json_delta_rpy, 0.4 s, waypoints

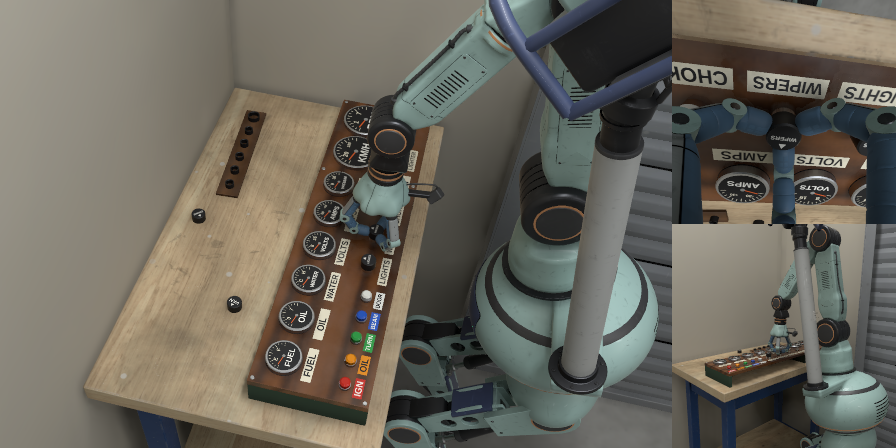R 243 32 69, 1 4 -100, 38 92 4, 20, tips 0 -19 131, 16 9 130, -15 8 131. Camera 172 896 1084, 11 -65 -75, -97 -22 5

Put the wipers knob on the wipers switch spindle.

{"arm": {"position": {"x": -0.1, "y": -0.4, "z": -6.3}, "rotation": {"roll": 0.1, "pitch": 0.1, "yaw": 0.1}, "grip": 0.04, "thumb": {"thumb_x": 0.0, "thumb_y": 20.2, "thumb_z": -14.0}, "index": {"index_x": -27.1, "index_y": -15.4, "index_z": -24.2}, "middle": {"middle_x": 27.0, "middle_y": -14.7, "middle_z": -25.1}}}
